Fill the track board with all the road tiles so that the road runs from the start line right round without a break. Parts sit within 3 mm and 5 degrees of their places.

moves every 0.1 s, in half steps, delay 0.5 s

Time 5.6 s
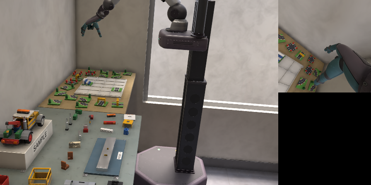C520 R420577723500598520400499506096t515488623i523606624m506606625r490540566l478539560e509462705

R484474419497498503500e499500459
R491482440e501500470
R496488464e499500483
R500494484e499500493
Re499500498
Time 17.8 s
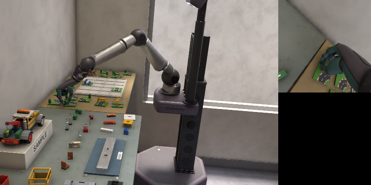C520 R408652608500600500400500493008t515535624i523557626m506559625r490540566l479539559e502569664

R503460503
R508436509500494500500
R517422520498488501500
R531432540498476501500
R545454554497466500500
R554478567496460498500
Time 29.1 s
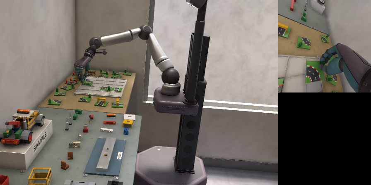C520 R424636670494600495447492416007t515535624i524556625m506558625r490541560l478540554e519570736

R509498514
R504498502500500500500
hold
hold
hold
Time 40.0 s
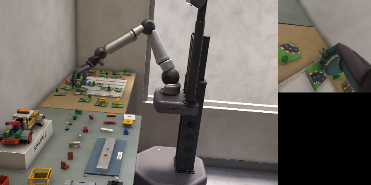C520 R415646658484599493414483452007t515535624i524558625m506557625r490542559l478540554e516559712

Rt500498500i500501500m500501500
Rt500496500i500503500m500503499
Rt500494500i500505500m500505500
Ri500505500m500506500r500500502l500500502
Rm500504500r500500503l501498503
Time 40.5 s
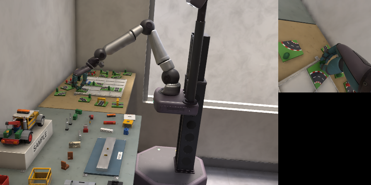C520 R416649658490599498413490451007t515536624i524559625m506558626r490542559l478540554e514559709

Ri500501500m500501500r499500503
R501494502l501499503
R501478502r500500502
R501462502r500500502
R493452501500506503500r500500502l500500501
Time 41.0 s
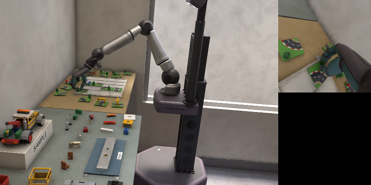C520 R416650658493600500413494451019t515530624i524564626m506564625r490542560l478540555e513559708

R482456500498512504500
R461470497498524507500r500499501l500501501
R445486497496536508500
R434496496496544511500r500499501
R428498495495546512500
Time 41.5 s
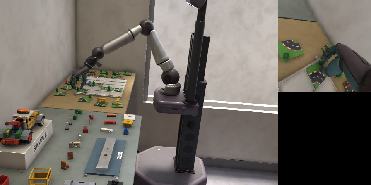C520 R415646658492600500413493451020t515529624i524564626m506564625r490541564l479538558e515558708

R426498496496546514500
R426500496494548515500
R426502496496548514500
R431506495496544514500e464536410
R445514497496536511500e465536427
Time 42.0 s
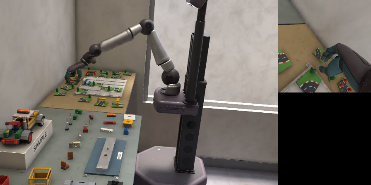C520 R405641658487599500405488472020t515529624i524564626m506564625r490540566l479539560e512557694

R460522499496526508500
R480518501500514506500
hold
hold
R501500502
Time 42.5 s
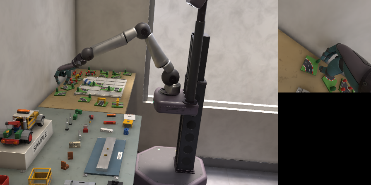C520 R388642656478598502403478506020t515529624i524564626m506564625r490540566l479539560e505563675

hold
R501502502
R503512500
R503526500499500498500
R503534500
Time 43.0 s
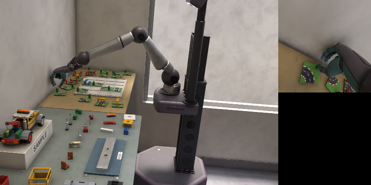C520 R384645656476597504404475515020t515529624i524564626m506564625r490540566l479539560e503566670

R503532503t500505500i500495500m500495500
R503522503
R501512502t500505500i500494500m500495500
R501504502t500501500i500499500m500499500
Rt500505499i499497499m500497499r500500499l500500499
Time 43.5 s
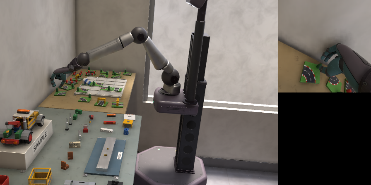C520 R384648656476597504404476514020t515529624i524564626m506564625r490540566l479539560e502567669

Rt501506498i499497499r500500497l500500497
Rm500497499
Ri500497499m500497499r500500497l501500497
R501496502r500500497l501501498
R501482502l501501498
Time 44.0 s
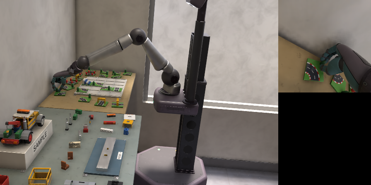C520 R384652656476597504404476514009t515535624i524559625m506559625r490540566l479539559e501568668

R504460502t500505499r500501498l500501498
R515434511501502502500
R532418526503504503500
R558422551504510505500
R582438570505512506500
R599464584507516505500
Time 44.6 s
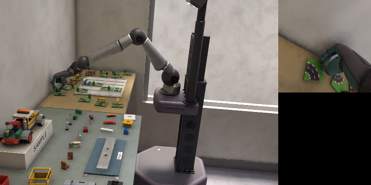C520 R384651656477597504404476515007t515535624i524558625m506558625r490540561l479540555e502567669

R604484587507516505500
R606496589507516505500
R600500586506516508500
R582500570505514506500
R560500549e544486502
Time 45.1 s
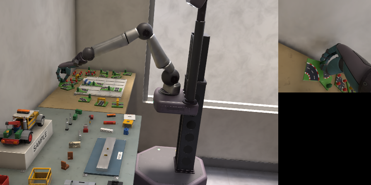C520 R395636665474596507406473519007t515535624i524558625m506558625r490541560l479541554e517556671

R530500527503506500500e521492509
R514500514
hold
hold
hold
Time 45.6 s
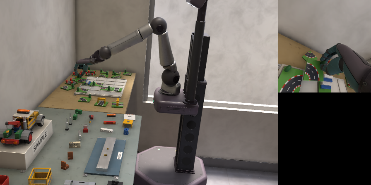C520 R415635682470594515410467528007t515535624i524558625m506558625r490541560l479541554e533550669

R500522503499502498500
R498544504498502494500
R498558504
R500552506
R503538503
R504524499
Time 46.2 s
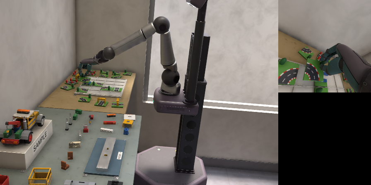C520 R418636685471594516410467530007t515535624i524558625m506558625r490541560l479541554e534550669

R506512495
R508508494497502500500
R503512500491502492500
R498518507484500487500t500504499i499498500m500498499r500501499
R496512508484500487500t500501500i500499500m500499500r500500499
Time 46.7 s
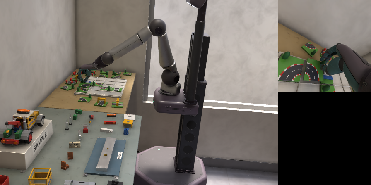C520 R417646685474595516410470531007t515535624i524558625m506558625r490541560l479541554e528554662

Rt500498500i500501500m500500499r500499500
R501498502t500496500i500503499m500503499r500500501
Rt500494500i500505500m500505500
Ri500504500m500504500
hold
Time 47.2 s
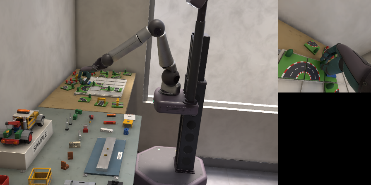C520 R418650685478597510409476533007t515536624i524558626m506559626r490541559l479541554e525553669

Rt500497500
R501496502t500497500
R501480502t500497501
R501464502500498500500t501497501
R494452500500494497500t501500500r500500502l500500502
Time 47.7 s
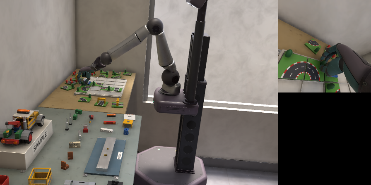C520 R417650685480598508408479534017t515531624i524563625m506564625r490541560l479541554e525552671

R483454499499490493500t500501500l500498503
R462468492498480486500i500501500r500500503
R449484488496470480500l501499503
R437498485494464477500r500500502
R437504485494464477500r500500502
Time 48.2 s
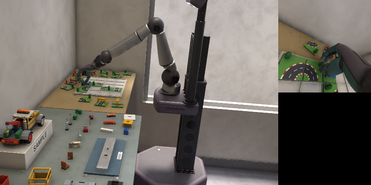C520 R417645685480598508408479533020t515528625i524563625m506564625r490541561l479541554e527551675

R450514487495470481500l500500501
R465522490494476487500r500499501l500500501
R483520496r500499501
hold
R500500500
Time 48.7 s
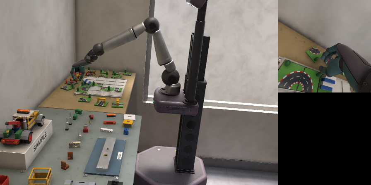C520 R407642682494600503401493514020t515529625i524564625m506564625r490541564l479539558e517554689

R501498502500500500500
hold
hold
R501514502
R502526499
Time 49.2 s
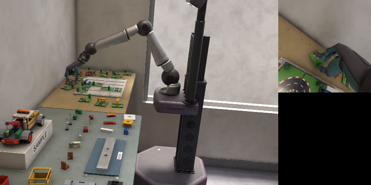C520 R402645681500600500400500504020t515529625i524564625m506564625r490540566l479539559e511558695

R502536499
R502530499t500506500i500495500m500496500
R501522502
R503512503t500506500i499495500m500495500
R501506502t500504500i499496500m500495500
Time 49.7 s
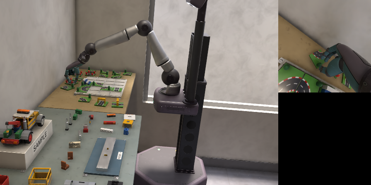C520 R402647681500600500400500504020t515529625i524564625m506564625r490540566l479539559e510559695

Rt500504498i499498499m500498499
Rt500504498r500500497l500501498
Rt500506498i500498499m500498499l500500497
Rr500500497
R501496502r500501498l500501498
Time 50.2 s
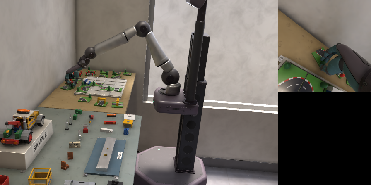C520 R402652681500600500400500504009t515535625i524559625m506559625r490540566l479539559e508560695

R501480502i500498500
R504462502
R518434506500506500500
R533420511502512499500
R562420521500524497500
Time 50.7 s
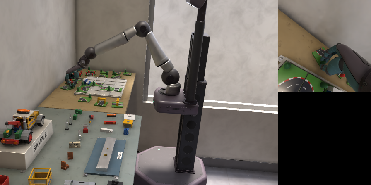C520 R402652681500600500400500504007t515536624i524558625m506559625r490540562l479539556e508560694

R588438531499534496500
R608462535499542496500
R616482539499546496500
R616496539498546494500t500504499m500496498r499500499l500500499
R617500540499546493500i499497499
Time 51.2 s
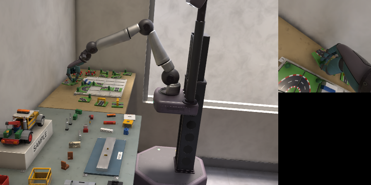C520 R407640682501600500401501510007t515536624i524558625m506559625r490541562l478540556e516555693

R617500540499546493500t500505499r500500498
R619498539499548493500l501500499
R617498540500548494500
R617500540500548494500r500501499
R617500540499546493500
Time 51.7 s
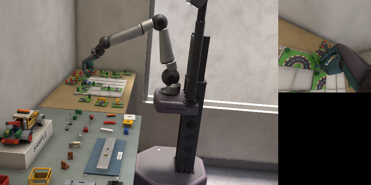C520 R431635690503600498409504542007t515536624i524557625m507559625r490541561l478540555e537547688

R619500539498546494500
R616500539498546494500
R610500538500544494500
R588500531500536494500
R562500521499524496500
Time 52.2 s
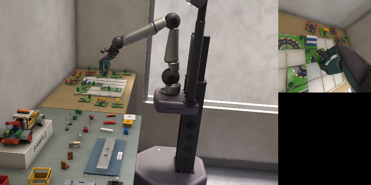C520 R456635698506600495430508571007t515536624i524557625m507559625r490542559l479540554e555544688

R535500510499514496500
R515500506t500504499i500498500
Rr500500501
hold
Rl500500501
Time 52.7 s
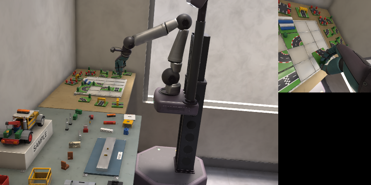C520 R478635705507599492454510588007t515536624i524557625m507559625r490542559l479540554e570545689

hold
hold
R503522500497500505500
R504546499495502509500
R506560498495502509500
R503556497
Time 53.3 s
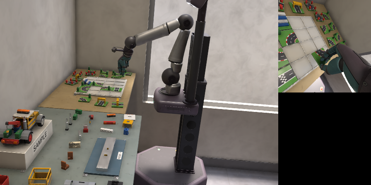C520 R479635705508599492456511589007t515536624i524557626m507559625r490542560l479541555e571545689

R502540499
R500524503
R498512507
R495508509501500502500
R498514504509500508500
R505518496516500516500t501504499m500498499
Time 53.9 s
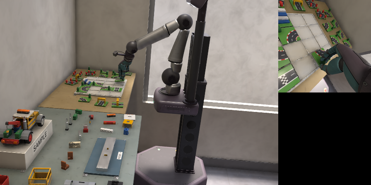C520 R480645705504599489457511589007t515536624i524557626m507559625r490542560l479541555e568545689

R508516494514500514500t501503499i500501500m500501500
R505506496t500500499i500502500m500502500
Rt500498500i500504500m500504500
Rt500495500i500506500m500506500
Rt500495500i500507500r500500502l500500502
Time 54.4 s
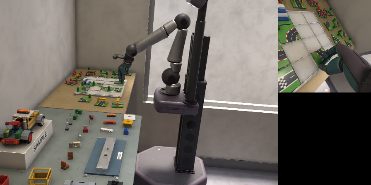C520 R479648705501600492456508590007t515534625i524556625m507557624r490542560l479541555e567545688

Rm500502501r500498503
Rt500499500i500502500r500498503
R501496502r500499503l500500502
R501482502
R501464502r500500502
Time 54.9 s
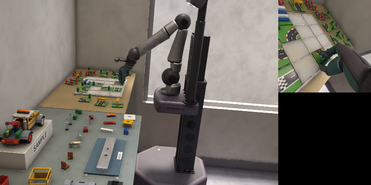C520 R480649705496600497456501590016t515531625i524561625m507563625r490542560l479541555e567545689

R498454504500498500500l501499502
R493456511500496500500
R479472534500488500500l500499501
R464486559500480500500
R447496586502470499500
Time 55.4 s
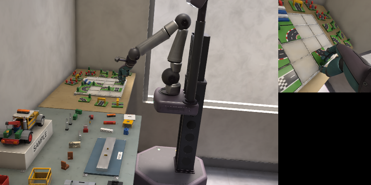C520 R480648705497600497456501590020t515529625i524565625m507564626r490540565l478540558e569545689

R437500602502462499500
R432500612503460500500
R429500614503458500500
R430498613504460502500
R430498613504460502500e407504526
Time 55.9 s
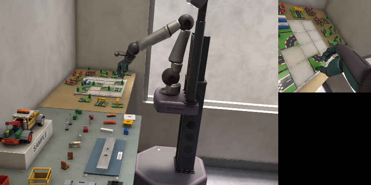C520 R476641711497600496449502586020t515529625i524565625m507564626r490540566l478539560e570545688

R432498615503460503500
R430498616501460502500
R429498617501458502500
R429500614503458500500
R432502612503458500500
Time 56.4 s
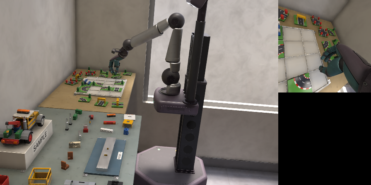C520 R461641735499600497426501567020t515529625i524565625m507564626r490540566l478539560e551545689

R434506605501460502500
R447516586501468502500
R462524563503476503500
R481520534
R493510514501494502500
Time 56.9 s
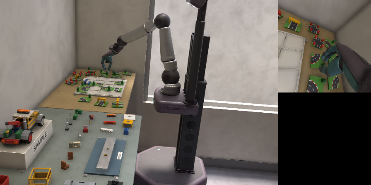C520 R446641760501600499409501542020t515529625i524565625m507564626r490540566l478539560e534550708

hold
hold
hold
hold
hold
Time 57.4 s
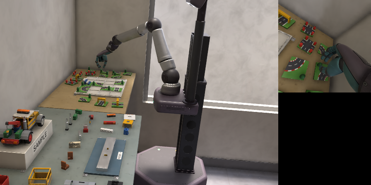C520 R436645776500600500403500523020t515529625i524565625m507564626r490540566l478539560e527557722

R500498497
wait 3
R503512497
R503526497
R503536497
R503532500t500506500i500495500m500494500
R503522500
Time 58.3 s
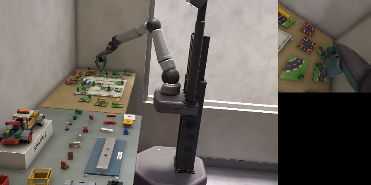C520 R436645775500600500403500523020t515529625i524565625m507564626r490540566l478539560e527557722

R503514500i500495500m500494500
R502506499t500502499i500499499m500498499
Rt500505498i499498499m499497498r500501498l501500498
Rt500504499m499498499r500500497
Ri500499500l501500497
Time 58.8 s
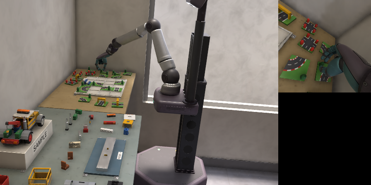C520 R436651775500600500403500523015t515532625i524562626m507561626r490540566l478539560e526559724

Rr499500497
R502496499l500501498
R502482499i500499500r500501498
R502462496
R507434484500494500500
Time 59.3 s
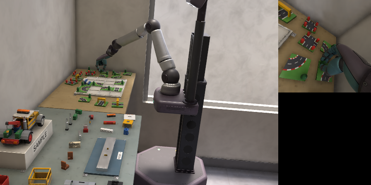C520 R436652775500600500403500523008t515535624i523559625m506558625r491540564l479539558e525559725

R515418464498486501500
R524420433498476501500
R536438402497466500500
R540464380496458498500
R545482373496454498500
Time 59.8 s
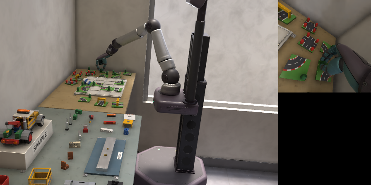C520 R436649775500600500403500523008t516535624i524558625m506559626r490541561l479540555e527557722

R546494371494454500500t499504499i500498500m500497499l500500499
R547498369494454500500m500496499r499501499
R547500369494454500500t499505498l500500499
R547500369494452500500i499498499r500501499
R546500371496452501500m500496498l500500499
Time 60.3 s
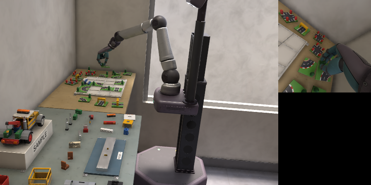C520 R442635757500600499400500501008t516535624i524558625m506559626r490541561l479540555e538550713

R546500371496454498500t500505499r500500499
R546500371496454498500
R546498371496454498500
R546498371494454500500
R547498372494454500500
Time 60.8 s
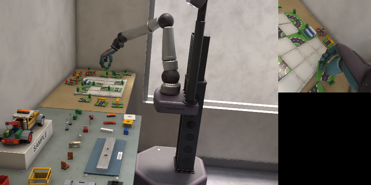C520 R452635729501600496406500466007t515536624i523557625m506558626r490542560l478540554e546546704

R546500371494454500500
R544500372494454500500
R544500372494454500500
R545500373496454498500t500504499i500499500m500497499
R547498375496454498500r500500501l501500501
